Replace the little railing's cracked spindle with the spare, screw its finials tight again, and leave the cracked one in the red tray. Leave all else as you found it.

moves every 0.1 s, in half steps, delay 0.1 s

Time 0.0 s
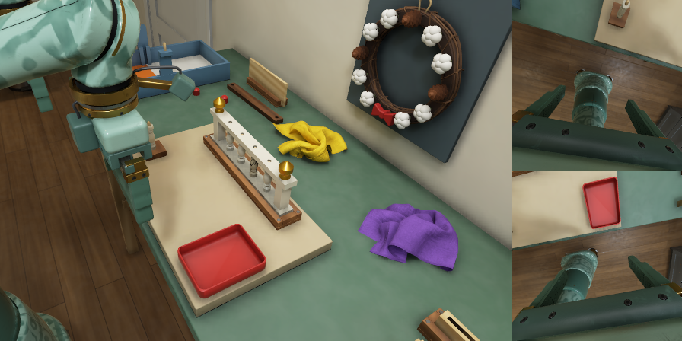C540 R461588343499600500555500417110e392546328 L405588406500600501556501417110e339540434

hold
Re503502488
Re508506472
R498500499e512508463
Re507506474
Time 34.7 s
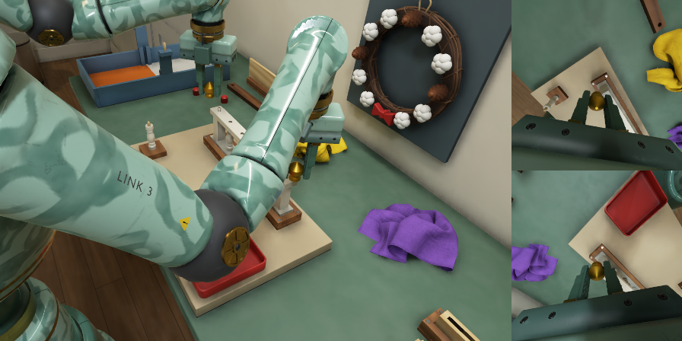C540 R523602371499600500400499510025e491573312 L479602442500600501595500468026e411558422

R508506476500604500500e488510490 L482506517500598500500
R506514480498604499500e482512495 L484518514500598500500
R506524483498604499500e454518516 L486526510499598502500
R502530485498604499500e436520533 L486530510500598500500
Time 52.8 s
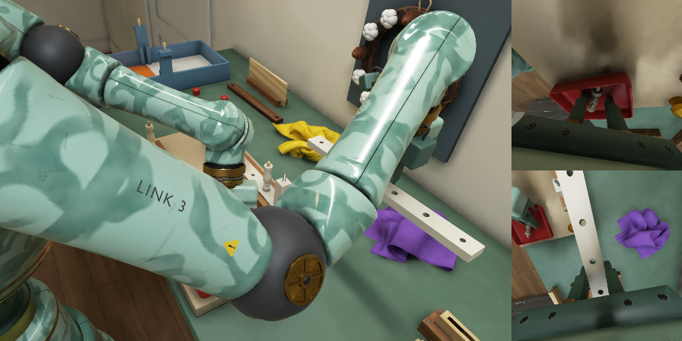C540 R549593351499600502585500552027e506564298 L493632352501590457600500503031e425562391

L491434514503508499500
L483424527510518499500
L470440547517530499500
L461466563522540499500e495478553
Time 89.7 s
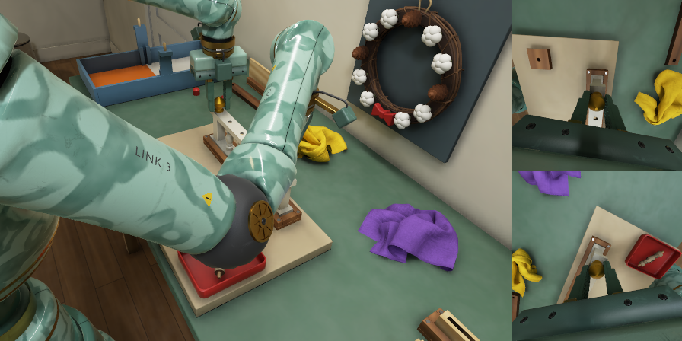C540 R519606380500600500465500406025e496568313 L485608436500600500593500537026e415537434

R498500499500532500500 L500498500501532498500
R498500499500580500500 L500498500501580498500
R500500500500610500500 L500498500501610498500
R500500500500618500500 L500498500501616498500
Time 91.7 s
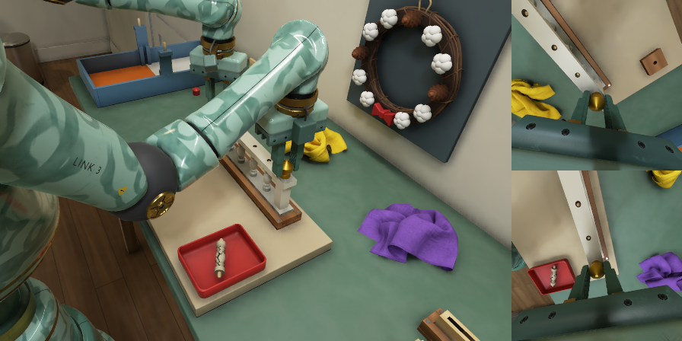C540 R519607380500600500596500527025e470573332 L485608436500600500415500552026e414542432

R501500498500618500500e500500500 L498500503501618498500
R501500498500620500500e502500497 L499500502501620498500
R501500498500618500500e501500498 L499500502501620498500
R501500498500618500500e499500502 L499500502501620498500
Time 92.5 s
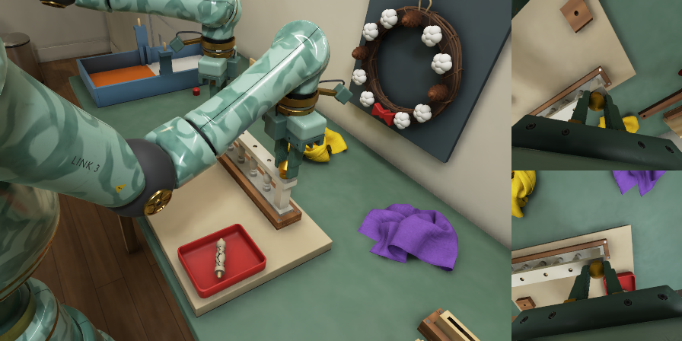C540 R519607380500600500553500415025e469573333 L485608436500600501527499596026e414543431

R500500500500500500510 L500500500500500500510
hold
hold
hold
R498498499501488498500 L498498499500488500500
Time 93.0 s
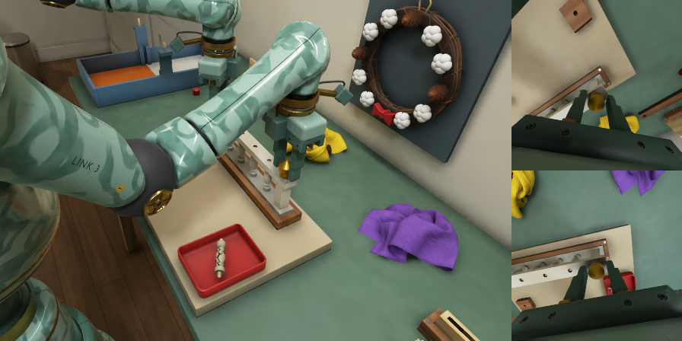C540 R519607380499600500553500415035e469573333 L486608436500600501527499596036e414543431

R498498499501450498500e515506484 L498500499500450500500
R498498499500412500500 L498500499500410500500
R501500498497394501500e534506472 L501498498500394500500
R500500500498392499500 L500498500500392500500
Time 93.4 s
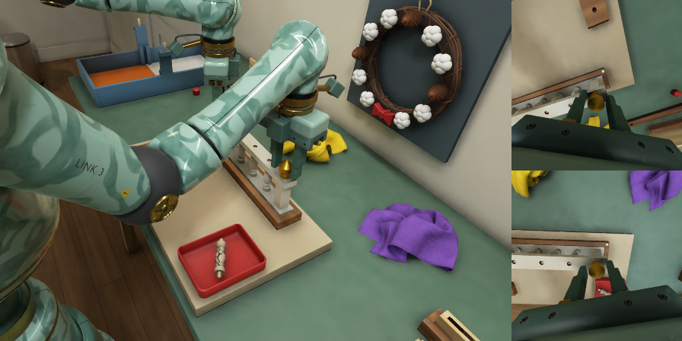C540 R519607380500600500585500447035e473574329 L485608436500600501482500598036e414543431

R498500499500392500500e538502470 L500498500500390500500
R498498499499392502500 L498498499500388500500
R499498497499392502500 L499498497500390500500
R498500499500390500500e539496472 L500500500500390500500e500492504
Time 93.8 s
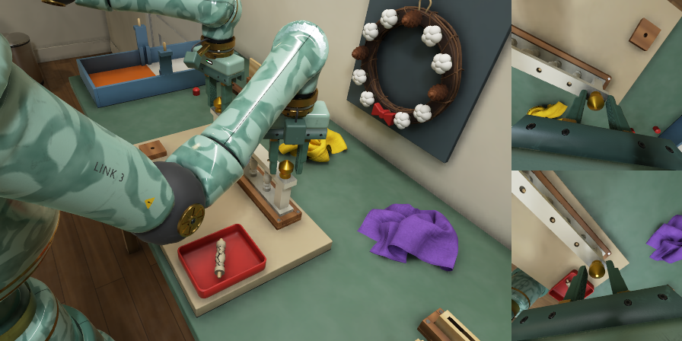C540 R519607380500600499599500515035e479574324 L485608436500600501421500562036e414543431

R500500500500392500500 L500500500500390500500
R501500498500394500500 L500498500498390499500
R498498499499392502500 L498498499498390499500
R498498499499392502500e537486479 L498498499500390500500
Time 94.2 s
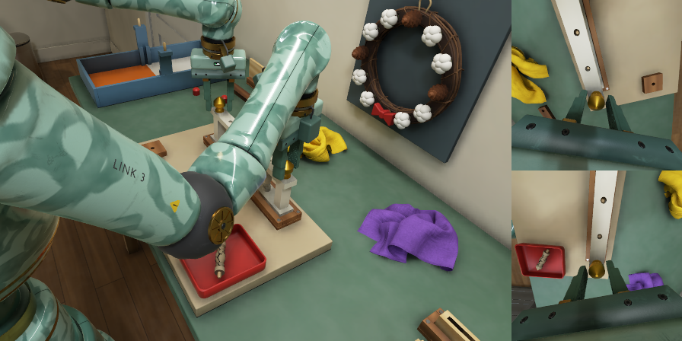C540 R519607380501600499548500588035e489572318 L486608436501600500403501474036e414542432

R498500499500392500500 L498500499499390502500
R501500498502392501500e516494489 L500500500499390502500
R500498500501392503500e504498498 L500498500500390500500
R500498500500394500500e500498500 L498498499500390500500
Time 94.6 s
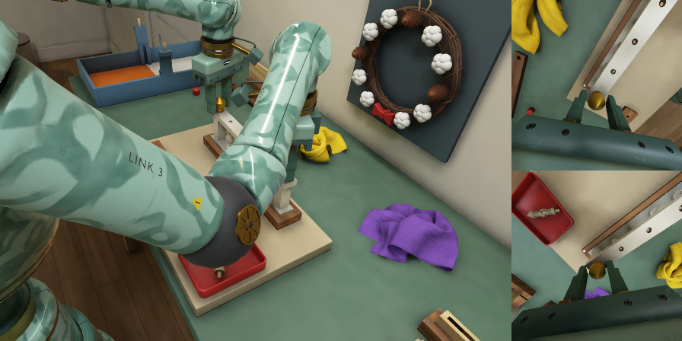C540 R519607380500600500468500595035e493570315 L486608436500600500454500411036e414541432

R500498500500392500500e497502501 L498498499498390499500
R498498499500390500500e497502501 L500498500498390499500
R498500499500392500500e500502500 L500500500499390502500
R500498500500392500500e501500498 L500500500499388502500
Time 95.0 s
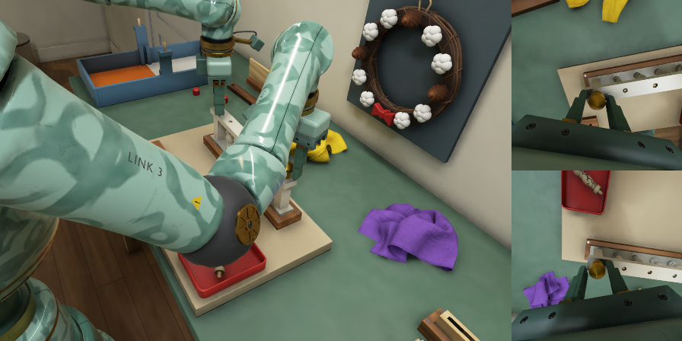C540 R519607380500600500409500542035e493570315 L486608436501600500534500406036e414540433

R500500500500392500500e501498498 L498500499500390500500
R500498500500390500500e501498498 L498498499500390500500
R498498499500390500500e500500500 L498498499500390500500
R498498499500402500479e496502502 L500498500500402500479
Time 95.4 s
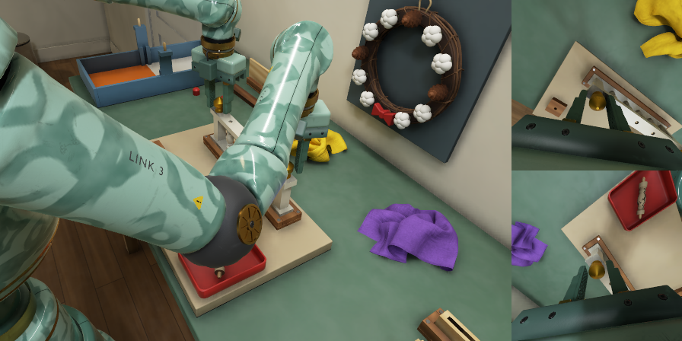C540 R519607380500600500404500473035e493570315 L485608436500600500588500452036e414539433

R500500500500442500500 L500498500500442500500
L499500502500478500500
hold
R498500499500510500500 L497500501500512500500
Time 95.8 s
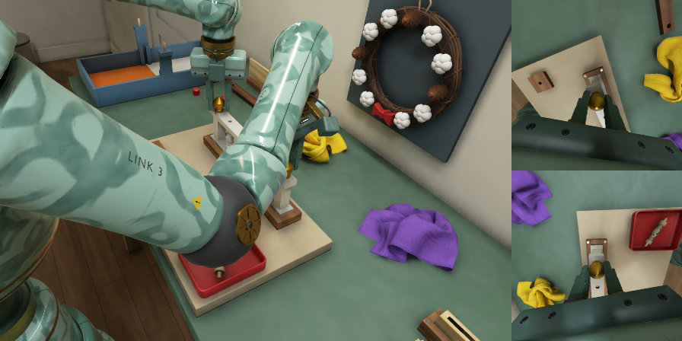C540 R519607380500600500426500432025e493570315 L486608436500600500600500498026e415538433

R500500500500548500500 L498500499500550500500
R500500500500588500500 L498500499500588500500
R500500500500604500500 L497500501501606498500
R500500500501608498500 L497500501501610498500e495502504
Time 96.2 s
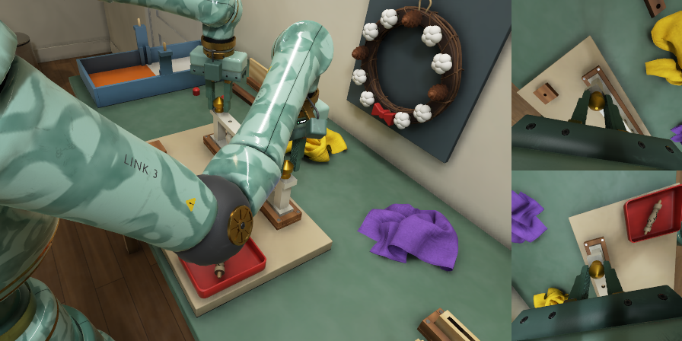C540 R519607380500600500408500461025e490571317 L486608436500600500593500464026e415539433

R500500500501608498500 L497500501500610500500
R502500501501608498500 L497500501500610500500
R502500501501608498500 L497500501500610500500
R502500501501608498500 L497500501500610500500
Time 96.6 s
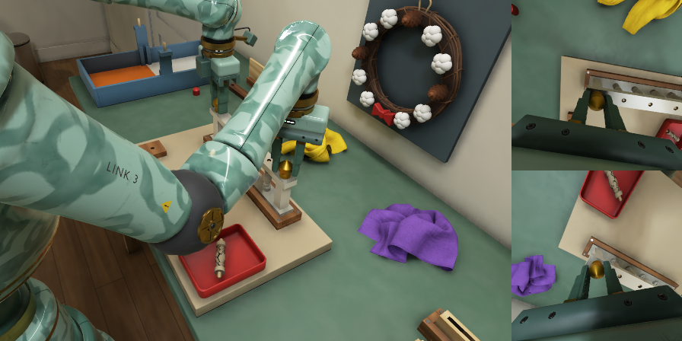C540 R519607380500600500408500538025e483574322 L486608436500600501538501408026e414540433

R502500501501608498500 L497500501500610500500
R502500501501608498500 L497500501500612500500
R502500501501608498500e466496528 L497500501500610500500
R502500501501608498500 L497500501500610500500
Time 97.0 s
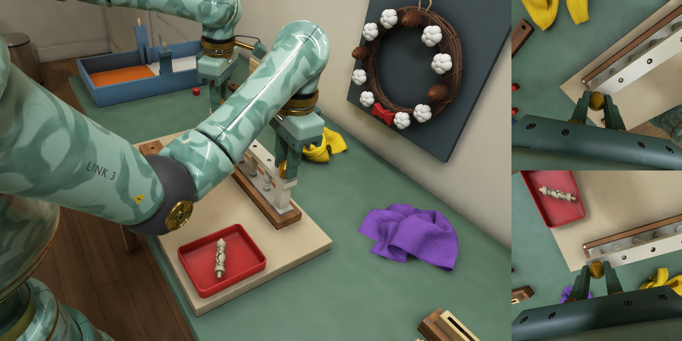C540 R519607380499600500472500596025e472574330 L486608436500600500450500413026e414541432

R503500499501608498500e481496514 L499500502500610500500
R503500499501608498500e490498508 L499500502500612500500
R503500499500606500500e499500502 L499500502501610498500
R501500498500608500500e505502496 L499500502501610498500
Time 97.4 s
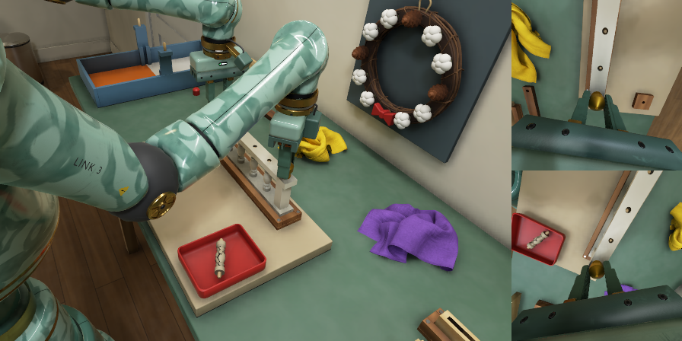C540 R519607380500600500550500587025e470573332 L486608436500600500403500477025e414542432

R501500498500608500500e500500500 L499500502501610498500
R501500498500596500500e502500497 L499500502501600498500
R500500500500556500500 L499500502501560498500
R501500498500520500500 L499500502501522498500
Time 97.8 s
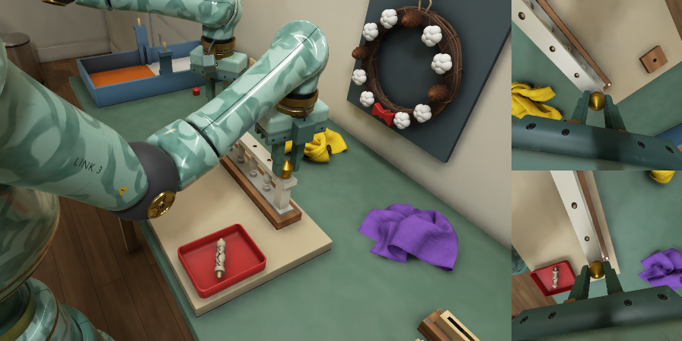C540 R519607380500600500593500537025e470573332 L485608436500600500410500543026e414543431

hold
hold
R501500498500534500500e496500502 L499500502500522500500
R501500498500566500500e501502498 L499500502500538500500
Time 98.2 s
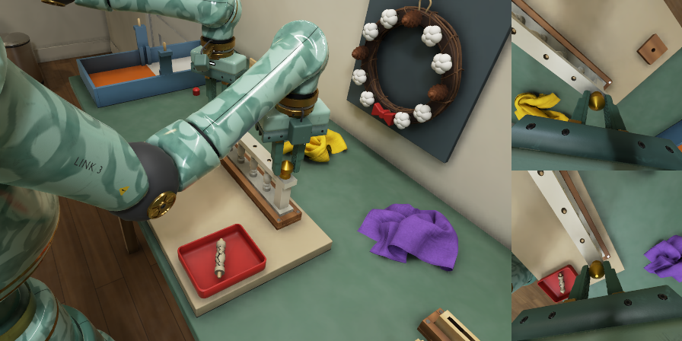C540 R519607380500600500597500525025e470573332 L486608436501600500414500552026e414543431

R501500498500550500500 L497500501500530500500
R501500498500518500500
Re503500495
L498500499502504501500
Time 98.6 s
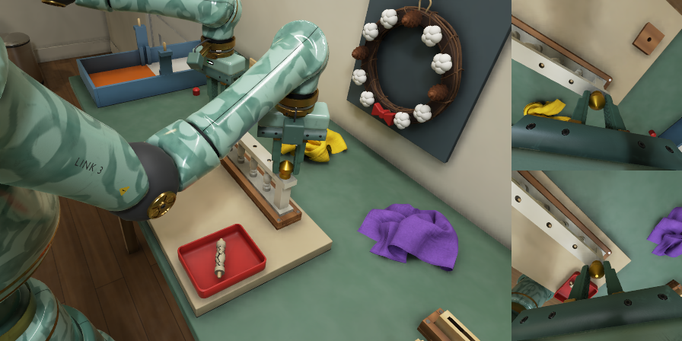C540 R519607380500600500600500495025e470573332 L486608436501600500423501564026e414543431

hold
R501500498500504500500
R500500500500534500500e497500501
R500500500500562500500e500502500
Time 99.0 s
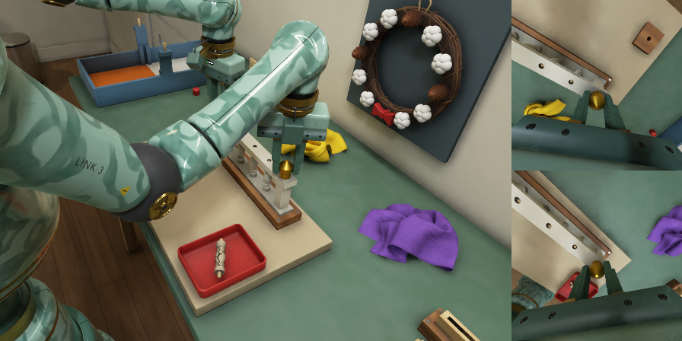C540 R519607380500600500600500490025e470573332 L486608436501600500424500565025e414543431

R500500500500548500500
hold
hold
R500500500501500498500
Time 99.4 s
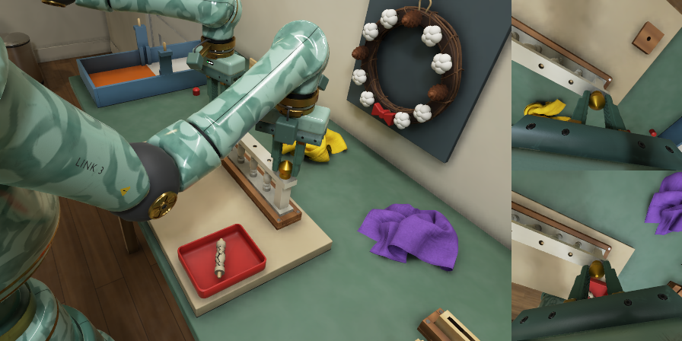C540 R519607380500600500593500464025e470573332 L486608436501600500424500565025e414543431

hold
hold
R500500500500536500500e498500499
R500500500500568500500e502500497
R500500500500550500500
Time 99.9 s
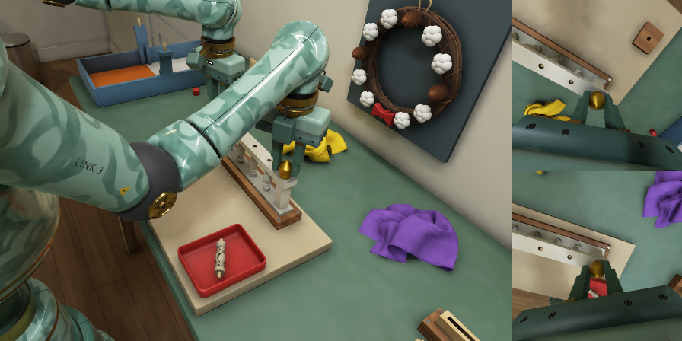C540 R519607380500600500581500442025e470573332 L486608436501600501424500565025e414543431

hold
R498500499501502498500
hold
R500500500500500500500
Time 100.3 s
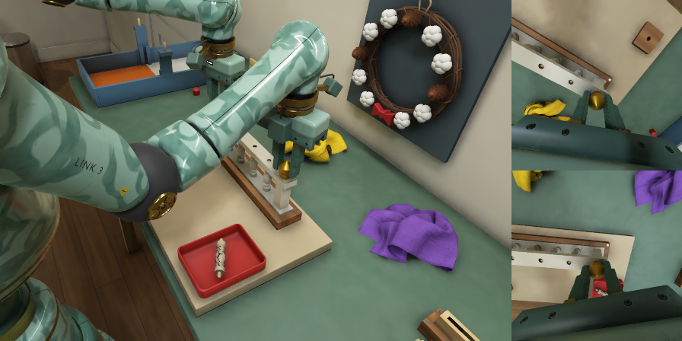C540 R519607380500600500577500436025e470573332 L486608436501600501424500565025e414543432

hold
hold
R500500500500536500500e497500501
R498500499500568500500e500500500
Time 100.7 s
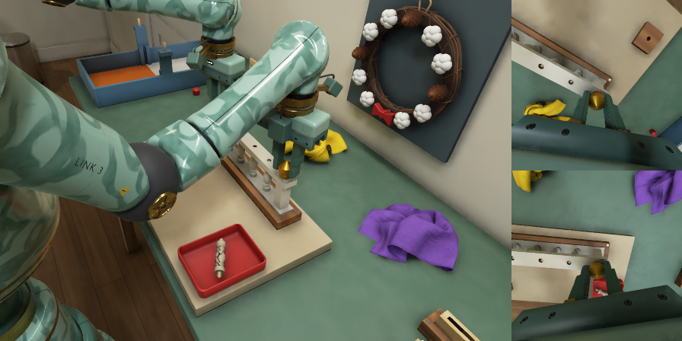C540 R519607380500600500575500433025e470573332 L486608436500600500424500565025e414543431

R498500499500552500500
hold
hold
R500500500500500500500
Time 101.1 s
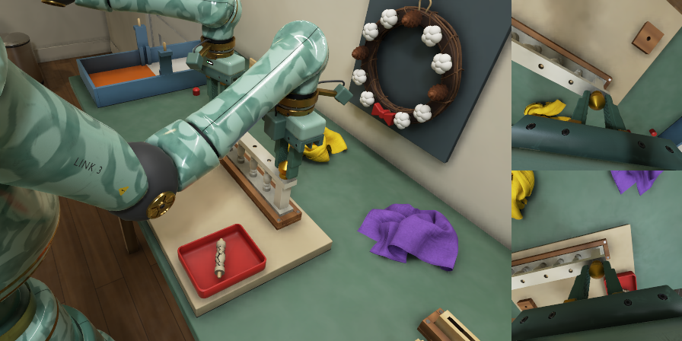C540 R519607380500600500551500414025e470573332 L486608436501600501424500565025e414543431

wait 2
R500500500500536500500e506502494
R500500500500568500500e502502497
R500500500500550500500
R500500500500518500500
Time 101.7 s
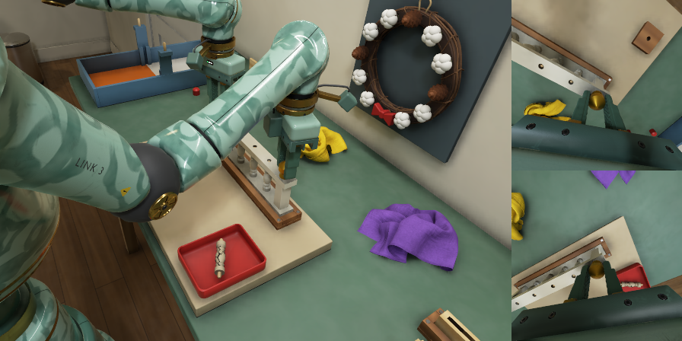C540 R519607380500600499522499402025e470573332 L486608436500600500424500565025e414543431

hold
hold
R498500499500498500510
hold
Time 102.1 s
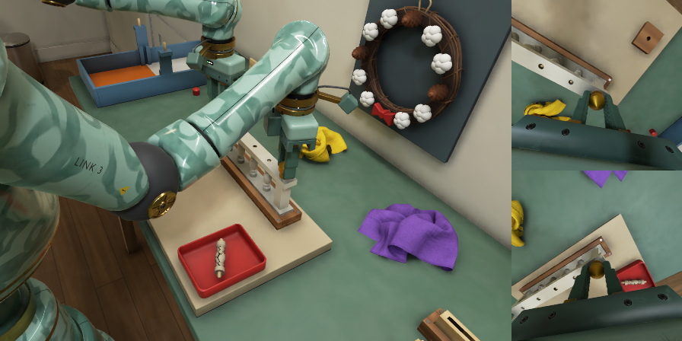C540 R519607380500600499521500402027e470573332 L486608436500600501424500565025e414543431

hold
R500498500
R500498500501492498500
R500498500501452498500
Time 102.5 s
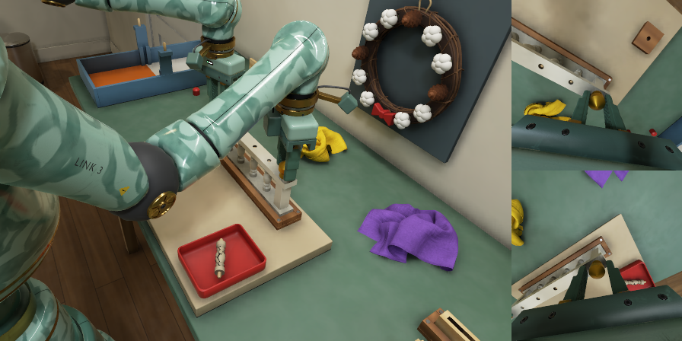C540 R519607380500600500522500402035e470573332 L486608436501600501424500565025e414543431

R498500499500408500500e528506475
R498500499499388502500
R499500497499384502500e542502467
R498498499500384500500
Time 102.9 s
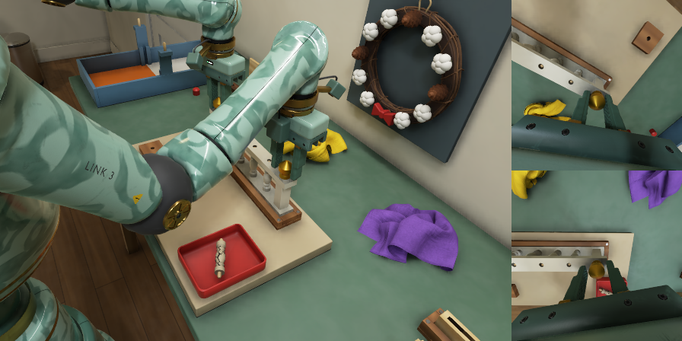C540 R519607380500600500584500446035e477574326 L486608436500600501424500565025e414543431

R498498499500382500500e543498470
R498500499500382500500
R500500500500384500500e540492473
R500500500500384500500
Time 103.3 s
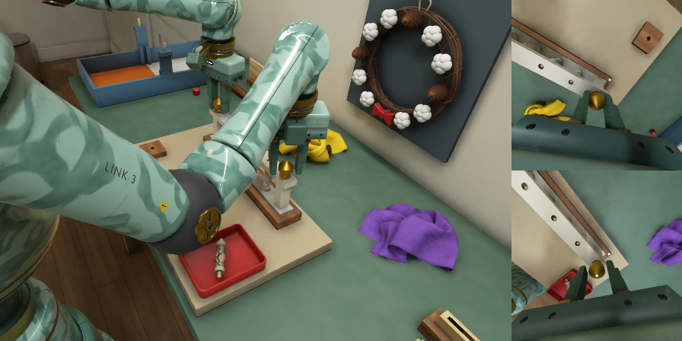C540 R519607380500600500595500531035e485573320 L486608436500600501424500565025e414543431

R498498499499384502500
R498498499499384502500e540486478
R501500498500392500479e527490484
R499500497500434500500
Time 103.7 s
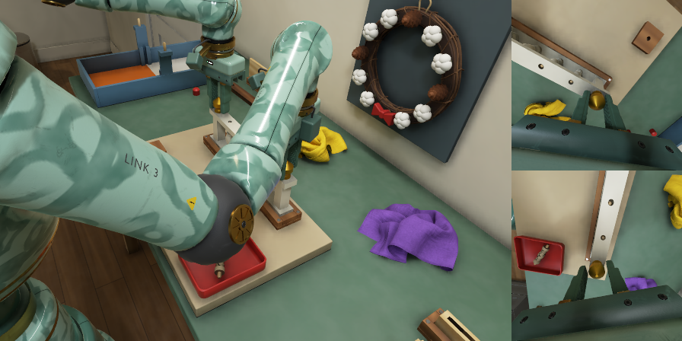C540 R519607380500600500539500592030e493571315 L486608436500600501424500565025e414543431

R498498499500476500500
hold
R500498500500508500500
R500498500500542500500
